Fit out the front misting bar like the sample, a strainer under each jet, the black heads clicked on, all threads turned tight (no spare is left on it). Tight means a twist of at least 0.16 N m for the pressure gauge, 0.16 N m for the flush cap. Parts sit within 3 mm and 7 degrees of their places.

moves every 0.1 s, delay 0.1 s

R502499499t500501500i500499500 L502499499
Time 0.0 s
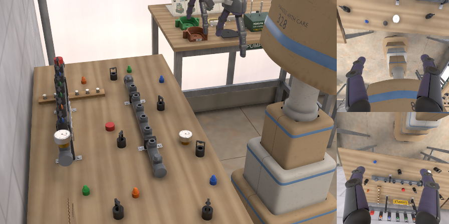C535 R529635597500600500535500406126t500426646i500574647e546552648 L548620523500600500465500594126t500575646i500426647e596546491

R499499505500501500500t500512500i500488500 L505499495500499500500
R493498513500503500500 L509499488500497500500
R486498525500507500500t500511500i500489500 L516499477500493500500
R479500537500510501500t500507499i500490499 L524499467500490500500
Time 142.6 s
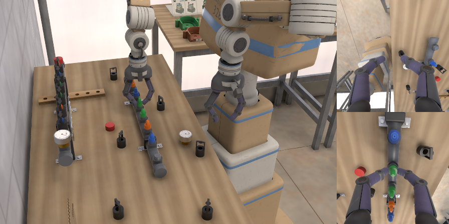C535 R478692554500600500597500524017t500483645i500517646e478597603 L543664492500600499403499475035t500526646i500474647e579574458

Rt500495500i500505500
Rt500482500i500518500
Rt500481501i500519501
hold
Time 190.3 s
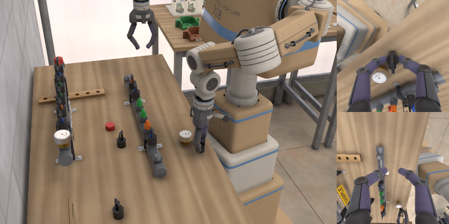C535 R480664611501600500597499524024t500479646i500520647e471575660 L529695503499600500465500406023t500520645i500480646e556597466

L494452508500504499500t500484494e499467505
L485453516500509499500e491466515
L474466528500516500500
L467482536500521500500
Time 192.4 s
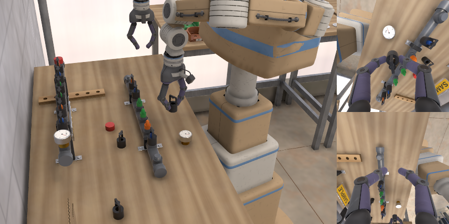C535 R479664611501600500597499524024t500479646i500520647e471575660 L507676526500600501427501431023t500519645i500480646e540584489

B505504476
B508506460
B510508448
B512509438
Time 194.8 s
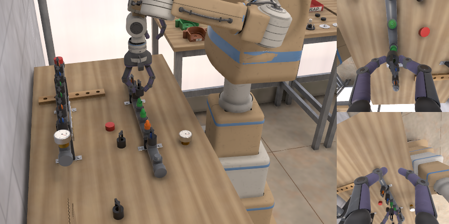C535 R488664634500600500599500486024t500479646i500520647e498575682 L479679555501600501402501478023t500519645i500480646e499587510

hold
hold
hold
L501505497499502501500
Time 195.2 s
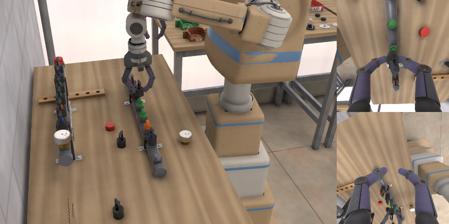C535 R488664634500600500599499486024t500479646i500520647e498575682 L479679555501600501402501478023t500519645i500480646e499587510

L500511495499503501500
L500513497
L501512498
L502511499
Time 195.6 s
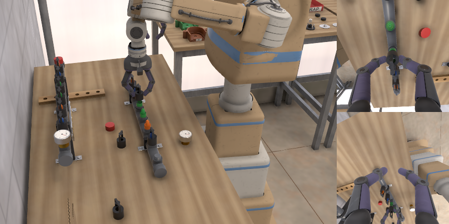C535 R488664634500600500599499486024t500479646i500520647e498575682 L478684554500600500402500481023t500519645i500480646e499590510

L502510500
L501509500
L501508499
hold
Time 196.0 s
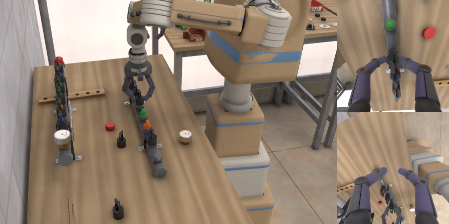C535 R488664634500600500599500486024t500479646i500520647e498575682 L478689554500600500402500481023t500519645i500480646e498593511

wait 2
Lt500492497i500512496
Lt500499500i500501500
Lt500502500i500498500
Lt500504500i500496500
Lt500504500
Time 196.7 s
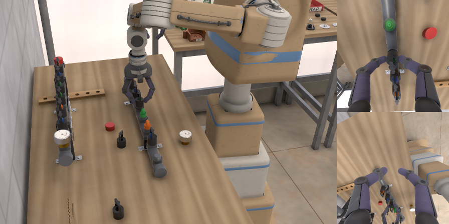C535 R488664634500600500599499486024t500479646i500520647e498575682 L478690554500600500402500481027t500521646i500478646e498593511

hold
L501499499t500502500
Lt500502500i500499500
L501496499
L502489499500499500500
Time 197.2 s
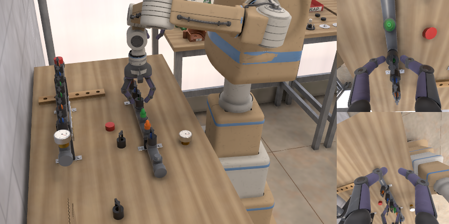C535 R488664634500600500599499486024t500479646i500520647e498575682 L478690554500600500402500481034t500526646i500475646e498593511

L502482499500498500500i500499500
L501478499500498500500
L501477499500498500500
L502481500500498500500
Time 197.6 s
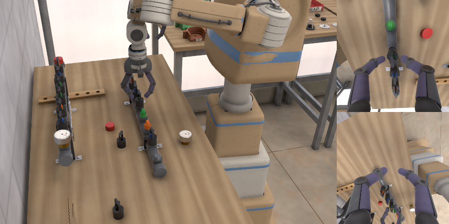C535 R488664634500600500599499486024t500479646i500520647e498575682 L478682554500600500402500478036t500526646i500474646e499588510

L502488500
L502494499500499500500
hold
hold
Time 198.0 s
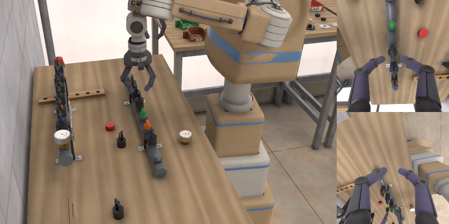C535 R488664634500600500599499486024t500479646i500520647e498575682 L479678554500600500403500476036t500526646i500474646e499586509

L501499499t500496500i500504500
hold
Lt500496500i500504500
Lt500496500i500504500
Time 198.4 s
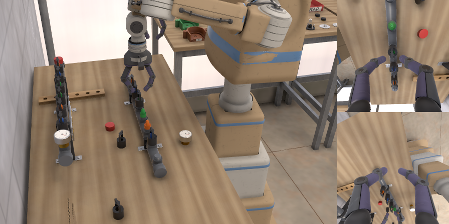C535 R488664634500600500599499486024t500479646i500520647e498575682 L478678554500600500403500476029t500522646i500477646e499586509

Lt500496500i500504500
Lt500496500i500504500
Lt500496500i500504500
Lt500496500i500504500
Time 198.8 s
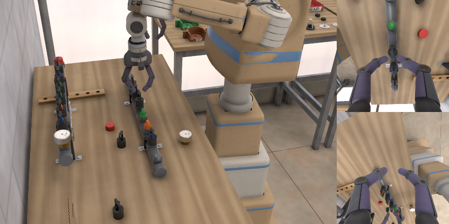C535 R488664634500600500599499486024t500479646i500520647e498575682 L478678554500600500403500476020t500518646i500482646e499586509

Lt500496500i500504500
Lt500496500i500504500
Lt500496500i500504500
Lt500496500i500504500
